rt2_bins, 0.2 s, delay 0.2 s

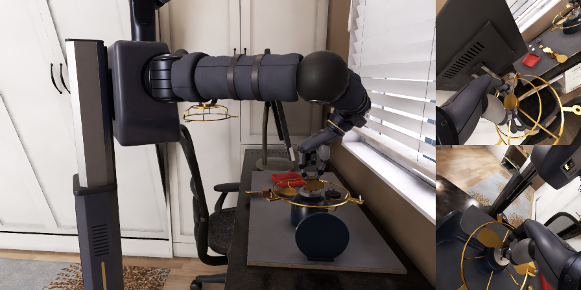R 453 -306 170, 0 0 -100, -84 55 0, 1, tips 15 35 124, 16 59 125, 6 45 63, -10 42 56, -22 42 51. L 404 322 325, 0 0 -100, -87 49 1, 33, tips 15 -24 124, 23 -71 126, 7 -72 125, -10 -43 56, -22 -42 51. Base. Camera -117 -932 454, 41 89 -23, 91 -42 -2

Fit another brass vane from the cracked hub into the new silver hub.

0 128 128 122 128 128 128 255 128 128 128 128 128 128 128 128 128 128 128 128 128 128 128 128 128 128 128 128 128 207 128 128 128 128 128 128 128 128 128 128 128 128 128 128 128 128 128 128
